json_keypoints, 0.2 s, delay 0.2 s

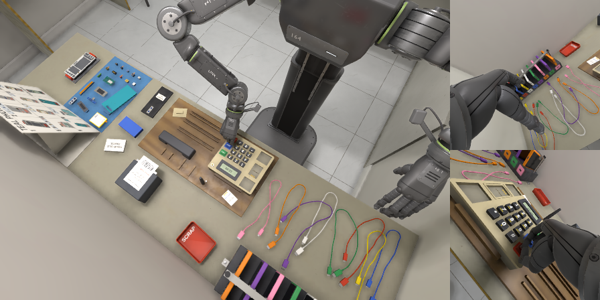R 397 -106 866, 1 0 -100, 96 28 1, 0, tips 13 34 89, 17 42 89, 6 37 54, -8 35 48, -18 35 44. L 421 332 1209, 0 0 -100, -100 0 0, 81, tips 13 10 103, 18 -89 104, 3 -90 105, -11 -90 102, -24 -88 86. Base. Camera 711 111 1738, -28 -23 -93, -58 81 -3
{"right": {"points": [396.1, -106.4, 986.0, 387.6, -108.7, 865.9, 406.8, -103.1, 866.1], "thumb": [13.3, 33.5, 88.6], "index": [17.0, 41.6, 89.4], "middle": [5.7, 36.9, 54.2], "ring": [-8.2, 35.4, 48.0], "little": [-18.2, 34.6, 43.6]}, "left": {"points": [421.6, 332.4, 1328.6, 371.2, 332.2, 1208.6, 471.8, 332.2, 1208.5], "thumb": [12.6, 10.4, 103.3], "index": [17.7, -89.1, 104.2], "middle": [3.4, -89.5, 105.2], "ring": [-10.5, -90.1, 102.1], "little": [-23.7, -87.9, 85.7]}, "base": [0.0, 0.0, 0.000]}

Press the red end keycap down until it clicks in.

{"right": {"points": [397.0, -107.1, 995.0, 387.3, -109.8, 875.0, 406.5, -104.2, 875.0], "thumb": [15.2, 37.4, 87.9], "index": [17.1, 37.9, 89.1], "middle": [5.7, 36.9, 54.6], "ring": [-9.1, 35.5, 48.1], "little": [-17.8, 34.7, 44.0]}, "left": {"points": [424.7, 332.3, 1327.2, 374.1, 332.2, 1207.3, 474.7, 332.2, 1207.1]}, "base": [-0.1, -0.2, 0.000]}
